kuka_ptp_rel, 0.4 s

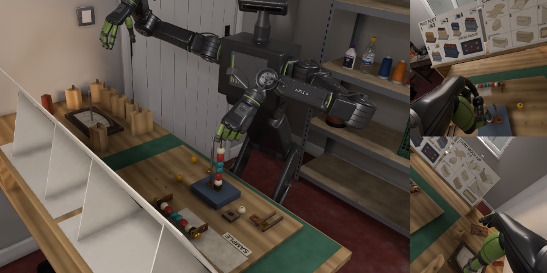R joints 123 71 -76 103 -89 101 -148, 418 -365 402, 0 0 -100, 100 0 0, 96, tips 15 -12 123, 21 106 124, 4 106 125, -13 107 122, -28 104 102. L joints 89 56 -73 118 67 -75 78, 501 163 231, 6 -33 -94, -99 -15 -1, 11, tips 18 -28 107, 18 -64 108, 7 -45 63, -10 -42 56, -22 -42 51. Torso joints 425. Base. Camera 1345 712 817, -70 -51 -50, -61 79 5

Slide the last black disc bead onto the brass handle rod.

L: PTP_REL {A1 -1.22, A2 0.17, A3 -0.46, A4 0.52, A5 -1.37, A6 0.85, A7 0.58}
L: GRIP(0.0)
